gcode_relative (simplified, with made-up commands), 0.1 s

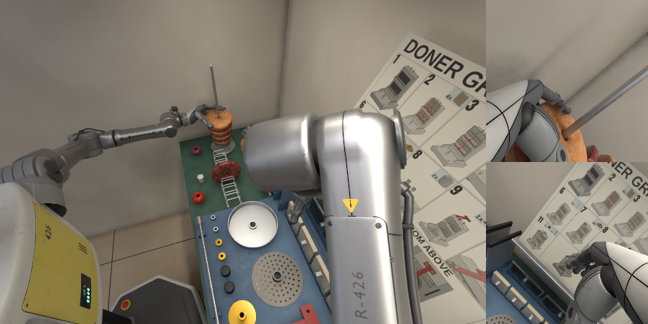R 620 -170 511, 0 0 -100, 100 0 0, 104, tips 9 -10 133, 25 112 135, 7 113 135, -11 113 131. L 685 547 211, 70 -71 -10, -71 -70 0, 104, tips 8 17 128, 25 -95 138, 7 -122 133, -12 -104 132. Base. Camera 400 -318 899, 28 60 -75, 88 -46 -4

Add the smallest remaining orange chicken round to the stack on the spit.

T2 G91 G1 X-0.9 Y0.0 Z-0.6
T2 M100 (thumb) -1.0 3.4 -0.6
T2 M100 (index) 0.0 -4.4 -1.0
T2 M100 (middle) 0.2 -3.6 -2.9
T2 M100 (ring) 0.6 -4.4 0.1
